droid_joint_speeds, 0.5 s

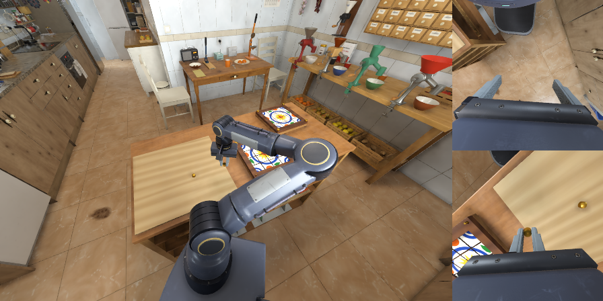R joints -22 -52 -64 118 -63 81 55, 83 -519 94, 0 0 -100, 100 9 0, 16. L joints -22 10 -1 83 -19 94 21, 405 183 324, 0 0 -100, 0 100 0, 110. Torso joints 513. Base. Head -79 47. Camera -14 -79 667, 13 -67 -73, -98 -20 0

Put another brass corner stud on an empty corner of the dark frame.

[0.60, -0.45, 0.08, -0.12, -0.17, 0.20, -0.76, 1.00, 0.00, 0.00, 0.00, 0.00, 0.00, 0.00, 0.00, 0.00, 0.000, 0.000, 0.000, 0.000, 0.00, 0.00]
